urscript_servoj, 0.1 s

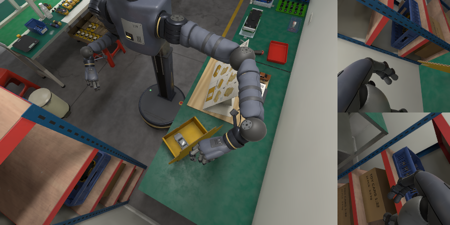R joints -27 19 12 135 47 -63 -50, 368 -231 928, 37 -3 -93, 62 75 22, 25, tips 15 27 124, 23 67 125, 6 67 125, -10 40 66, -21 40 59. L joints 103 82 -97 66 131 -71 -93, 525 568 1166, 39 6 -92, -42 90 -12, 55, tips 15 -12 124, 24 -82 125, 6 -82 125, -10 -41 66, -21 -40 59. Torso joints 789. Base. Camera 654 524 1815, -34 -24 -91, -46 89 -6
servoj([-0.4628, 0.3276, 0.2084, 2.3617, 0.8289, -1.0952, -0.8805]) # right
rq_move(188) # right
set_thumb([0.015, 0.027, 0.124]) # right
set_index([0.023, 0.067, 0.125]) # right
set_middle([0.006, 0.067, 0.125]) # right
set_ring([-0.010, 0.040, 0.066]) # right
set_little([-0.021, 0.040, 0.059]) # right
servoj([1.8041, 1.4355, -1.6899, 1.1495, 2.2839, -1.2440, -1.6176]) # left
rq_move(108) # left
set_thumb([0.015, -0.012, 0.124]) # left
set_index([0.024, -0.082, 0.125]) # left
set_middle([0.006, -0.082, 0.125]) # left
set_ring([-0.010, -0.041, 0.066]) # left
set_little([-0.021, -0.040, 0.059]) # left
set_torso([0.789])
set_base([0.000, 0.000, 0.0000])

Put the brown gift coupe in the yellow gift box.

servoj([-0.4670, 0.3265, 0.2089, 2.3674, 0.8271, -1.0958, -0.8797]) # right
set_index([0.023, 0.067, 0.126]) # right
set_middle([0.005, 0.067, 0.125]) # right
set_little([-0.021, 0.040, 0.060]) # right
servoj([1.8057, 1.4404, -1.6890, 1.1529, 2.2831, -1.2465, -1.6179]) # left
set_ring([-0.010, -0.041, 0.065]) # left
set_little([-0.022, -0.040, 0.059]) # left
set_base([0.001, 0.000, 0.0131])
